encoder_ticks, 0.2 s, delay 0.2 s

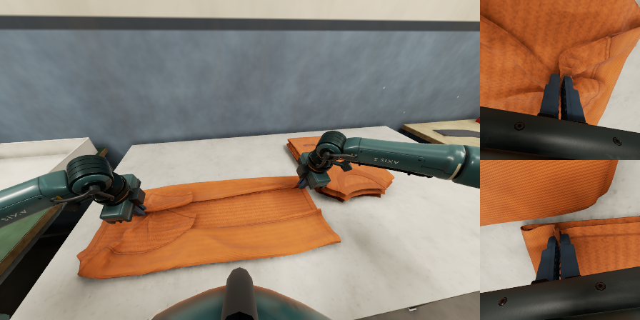R joints 92 50 -104 102 -102 67 -43, 517 -224 826, 27 5 -96, -95 -15 -27, 4. L joints 52 71 -58 128 -116 86 152, 401 297 837, 27 4 -96, 95 14 28, 5. Torso joints 310. Base. Head 0 38. Camera 116 0 1251, 79 0 -61, 0 -100 0
3098,2614,868,3206,884,2806,1554,4,2643,2857,1387,3505,729,3027,3772,5,310,0,0,2048,2047,2479

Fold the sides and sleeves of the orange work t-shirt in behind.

3099,2619,869,3211,885,2807,1551,18,2643,2859,1388,3510,731,3028,3771,16,310,0,0,2048,2047,2479
